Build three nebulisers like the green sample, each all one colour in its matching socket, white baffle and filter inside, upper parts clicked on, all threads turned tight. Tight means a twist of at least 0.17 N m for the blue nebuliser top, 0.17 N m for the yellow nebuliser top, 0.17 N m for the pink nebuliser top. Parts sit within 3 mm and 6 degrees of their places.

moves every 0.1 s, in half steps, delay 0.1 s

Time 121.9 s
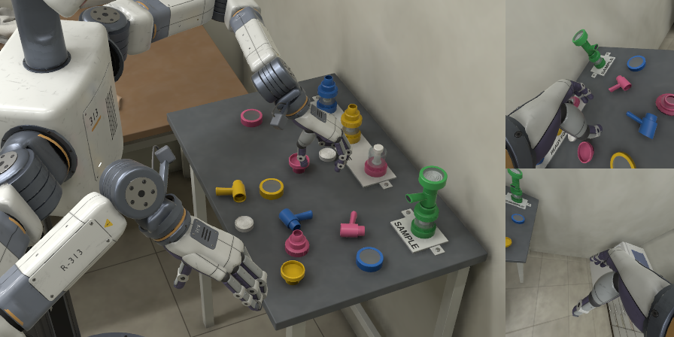C541 R487715433500600500599500487096t515488623i521606624m504606625r487607622l472604602e405697384 L532767556500600499400500500056t515489624i524417625m506418625r490460566l478461560e488714635

L459516394502440501500e584538352
L458520396502442501500e570530346
L462528405502454501500e553512360
L468540419500468500500e535500382
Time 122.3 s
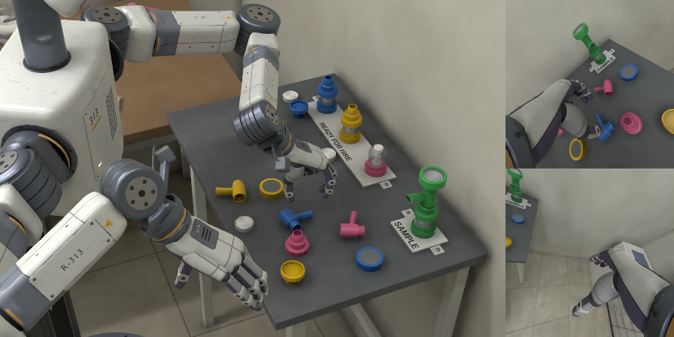C541 R488715433500600500599500487096t515488623i521606624m504606625r487607622l472604602e405697385 L525769538500600500406500466056t515489624i524417625m506418625r490460566l478461560e500720613

L480542447500482500500e522486421
L491538476e512480459
L499524495e506484490
Le502492497
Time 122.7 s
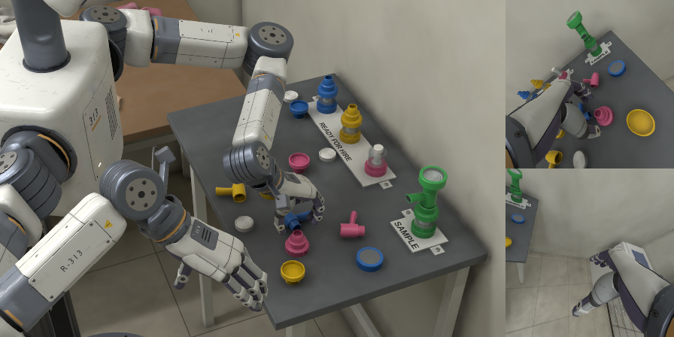C541 R487715433500600500599500487096t515488623i521606624m504606625r487607622l472604602e405697385 L521777526500600500412500452056t515489624i524417625m506418625r490460566l478461560e505718596

hold
hold
hold
L500516500500498500500t500495500i500505500m500505500
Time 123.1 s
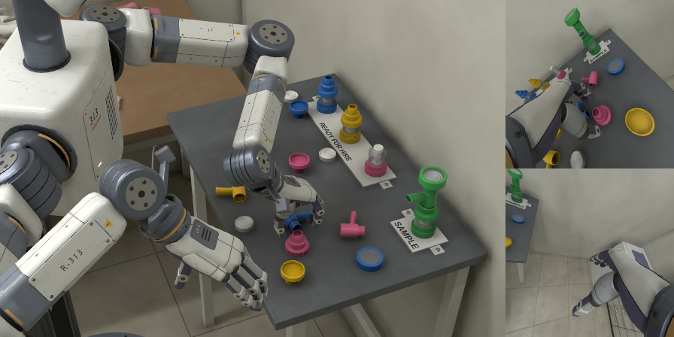C541 R487715433500600500599500487096t515488623i521606624m504606625r487607622l472604602e404697384 L520778526500600500412500452056t515489624i524417625m506418625r490460566l478461560e505717595

L503534499
L501546498t500495500i500505500m500505500
L500542500t500496500i500505500m500505500
L500526500t500496500i500505500m500505500
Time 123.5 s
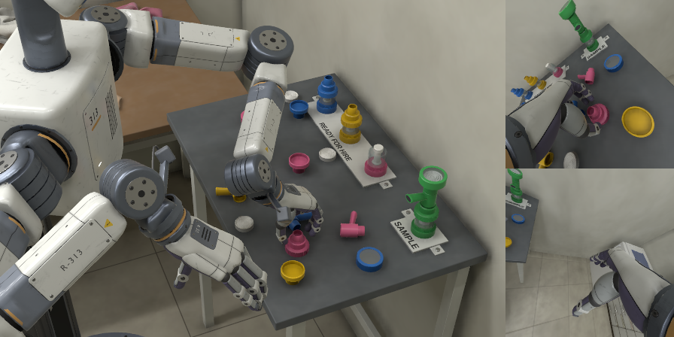C541 R487715433500600500599500487096t515488623i521606624m504606625r487607622l472604602e405697385 L521786526500600500413500451045t515484624i524423625m506424625r490460566l478461560e505721594

Lt500496500i500505500m500505500
Lt500496500i500505500m500505500
Lt500496500i500505500m500505500
Lt500496500i500505500m500505500
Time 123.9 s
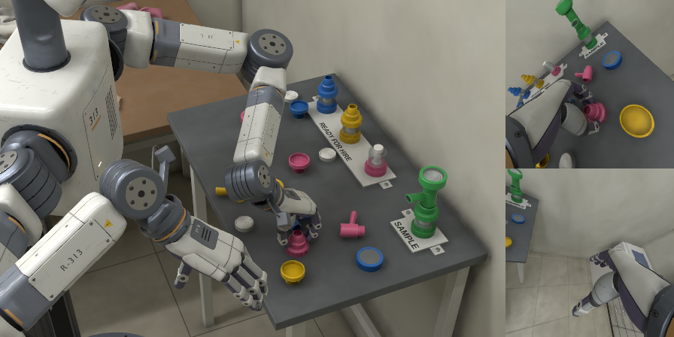C541 R487715433500600500599500487096t515488623i521606624m504606625r487607622l472604602e405697384 L521787526500600500413500451035t515479624i524429625m506430625r490460566l478461560e504722594

L500498500t500496500i500505500m500505500
L502486501500498500500t499500500i500505500m500500499
L504470505500496500500t500496499i500501499m500502499
L516446521500488500500t500490498i499503499m500504498r500499498l501499498e508454514
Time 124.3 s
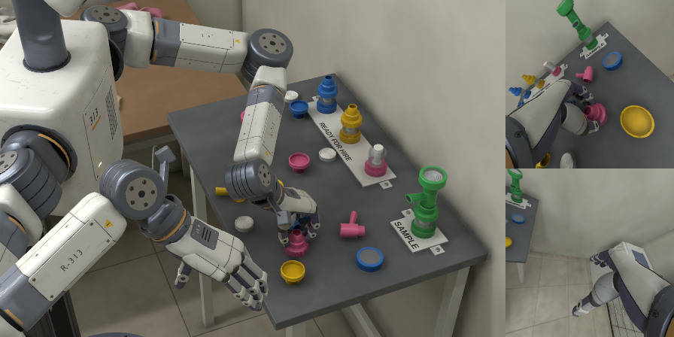C541 R487715433500600500599500487096t515488623i521606624m504606625r487607622l472604602e405697384 L521785526500600500413500450031t515479625i524434626m506432625r490460566l478461560e505722594

L531432543500474500500t502483496i499505498m500507498r500500497e511420520
L550432566500456500500t501483496i499507498m499508497l501500497e509400524
L562446581500440500500i499508498r500500497l501500497e504400525
Re501500498 L571458589500434500500m499509497r500500497e497424526
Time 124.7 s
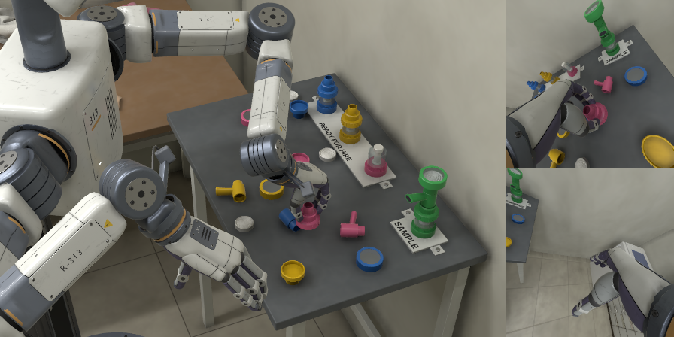C541 R487715433500600500599500487096t515488623i521606624m504606625r487607622l472604602e404697384 L528773535500600500426500433028t515476624i524433625m506432625r490460564l479461557e506709598

L573466595500432500500r500500497l500500498e493452528
L574472596502432501500m500508498r500500497l500500498e492464526
L573474597502430501500e494474519
L574474596500430500500r500499497l500499498e495476513
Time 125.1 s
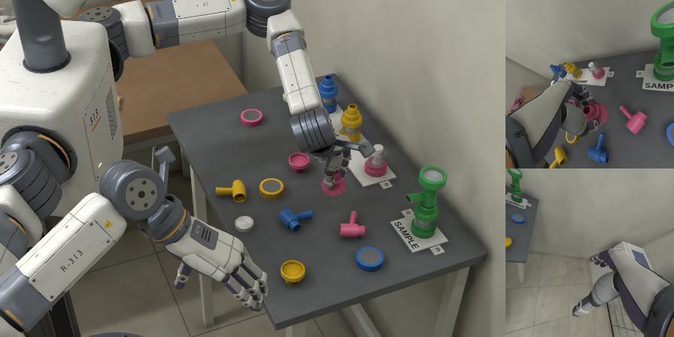C541 R487715433500600500599500487096t515488623i521606624m504606625r487607622l472604602e405697384 L544766556500600500470500405028t515476624i524433625m506433625r490460560l479461554e505695604

L573478597500432500500e497478505
L574476596501434498500e499486497
L574480593501434498500r500499498l500499498
L569492588500444500500
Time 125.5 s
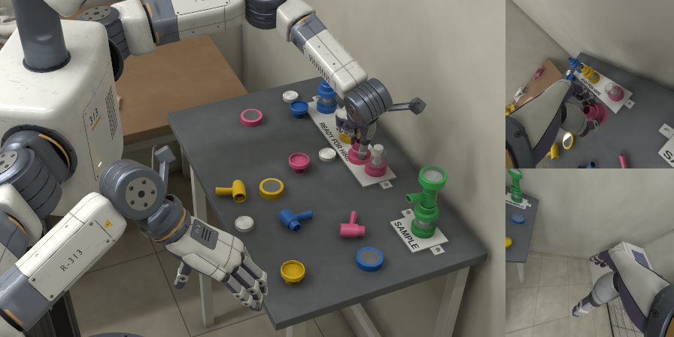C541 R487715433500600500599500487096t515488623i521606624m504606625r487607622l472604602e405697384 L557762573500600500511500401028t515476624i524433625m506433625r490459558l478460553e505693605

L561510579500458500500
L542524556502474501500r499498499
L521528528
L507520508501498498500
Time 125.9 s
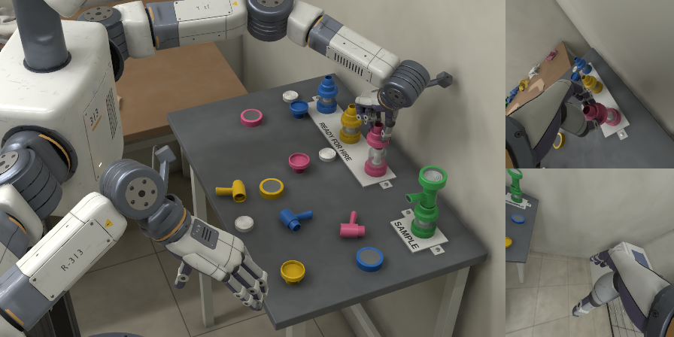C541 R488715433500600500599500487096t515488623i521606624m504606625r487607622l472604602e405697384 L567764586499600499536500407028t515476624i524433625m506433625r490458556l478459551e506697601

L502508501
hold
hold
hold
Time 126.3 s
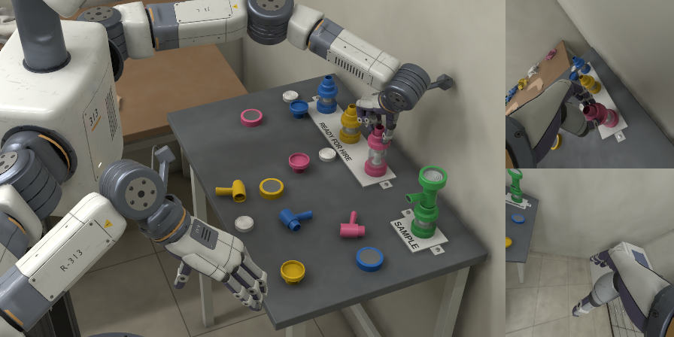C541 R487715433500600500599500487096t515488623i521606624m504606625r487607622l472604602e405697384 L568766587500600500536500407028t515476624i524433625m506433625r490457556l478459551e506699600

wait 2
L501502498501500503500
L503502499503500506500
L504506498502500508500
L503508499
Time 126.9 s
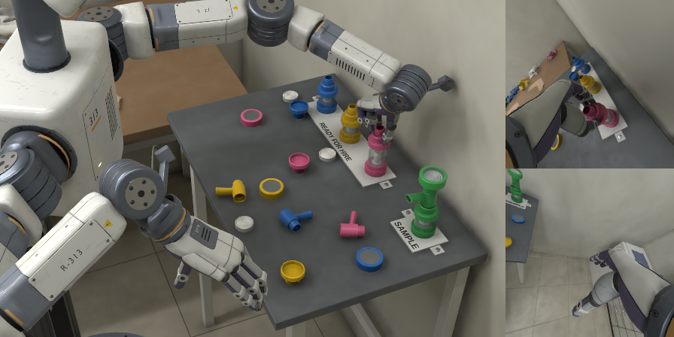C541 R487715433500600500599500487096t515488623i521606624m504606625r487607622l472604602e405697384 L568766587498600501536502407028t515476624i524433625m506433625r490457556l478459551e507700597

L500510500
L499510502
L499510502
L500510500
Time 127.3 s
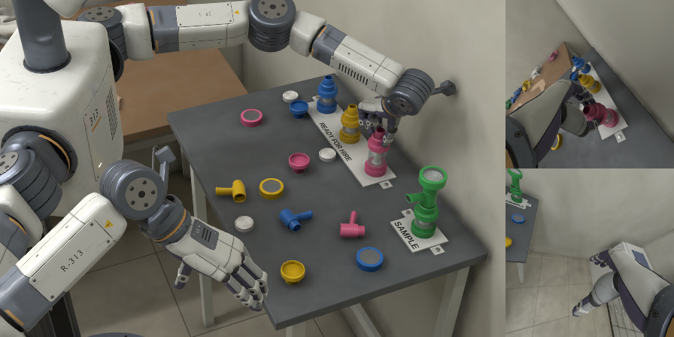C541 R487715433500600500599500487096t515488623i521606624m504606625r487607622l472604602e405697384 L568768587496600501536502407028t515476624i524433625m506433625r490457556l478459551e507702597

L501510498
L501512498
L500512500
L499510502
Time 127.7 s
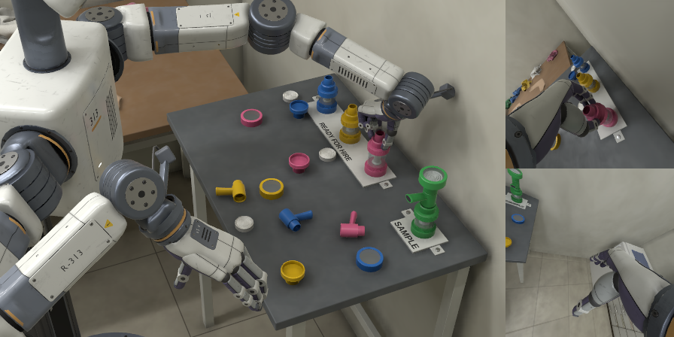C541 R487715433500600500599500487096t515488623i521606624m504606625r487607622l472604602e405697384 L568770587496600501536502407028t515476624i524433625m506433625r490457556l478459551e507703596

L500510500
L500510500
L500508500
L500504500
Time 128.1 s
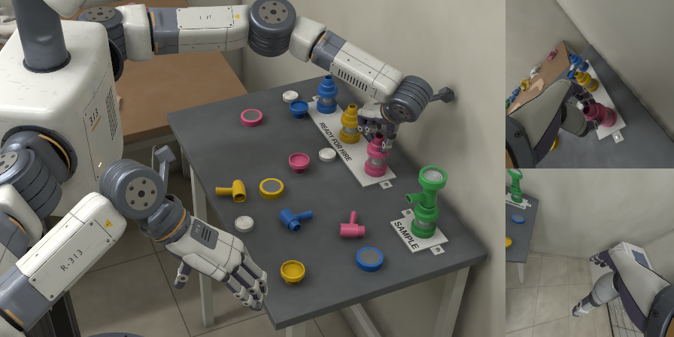C541 R487715433500600500599500487096t515488623i521606624m504606625r487607622l472604602e405697384 L568772587496600501536502407028t515476624i524433625m506433625r490457556l478459551e507704596

hold
hold
L500504500500524500500t502480495i498510497m500510496e499486518
L500504500500548500500m500511496
L500504500500576500500t502479494i498511497l500499500
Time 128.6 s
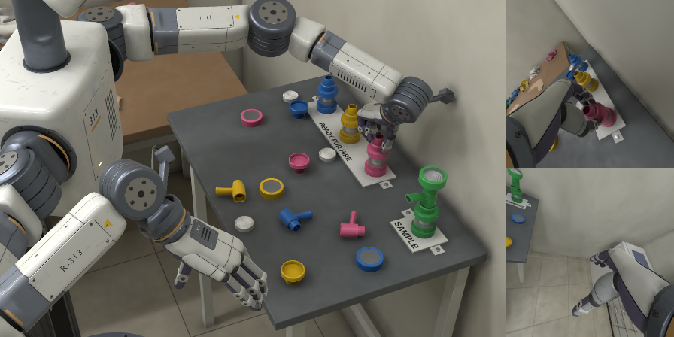C541 R487715433500600500599500487096t515488623i521606624m504606625r487607622l472604602e405697385 L568772587496600501532502405028t515476624i524433625m506433625r490457556l478459551e507703597

L500504500500596500500e477460577
L500504500500606500500
L500504500500610500500
L500504500500610500500e460476586
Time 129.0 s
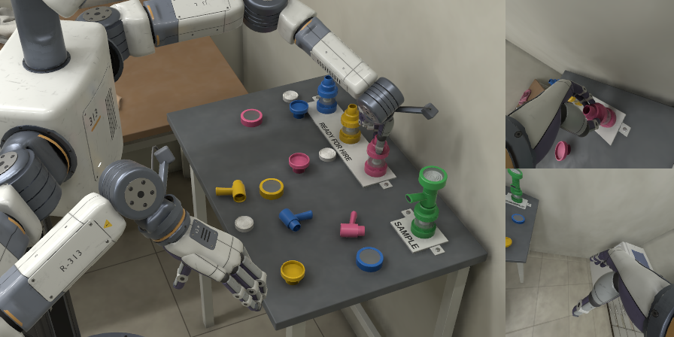C541 R487715433500600500599500487096t515488623i521606624m504606625r487607622l472604602e405697384 L568772587498600503465502406028t516476624i523433625m506433625r489457556l478458551e501695615

L498504499500610500500t500479494
L498504499500608500500
L498504499500608500500e445492579
L499504502500610500500
